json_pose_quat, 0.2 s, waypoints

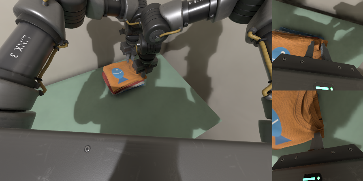R 486 -14 86, 11 6 -99, 50 -86 0, 0. L 609 67 83, 6 14 -99, 51 -86 -9, 23. Base. Camera 118 4 530, 51 3 -86, 5 -100 0
{"right": {"position": [0.486, -0.014, 0.086], "rotation": [0.017, -0.963, -0.261, -0.060], "gripper": 0.000}, "left": {"position": [0.609, 0.067, 0.083], "rotation": [0.057, -0.962, -0.261, -0.047], "gripper": 0.023}, "base": [0.000, 0.000, 0.000]}

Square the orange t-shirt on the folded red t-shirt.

{"right": {"rotation": [0.016, -0.963, -0.260, -0.060]}, "left": {"rotation": [0.050, -0.963, -0.262, -0.050], "gripper": 0.021}, "base": [0.000, 0.000, 0.001]}
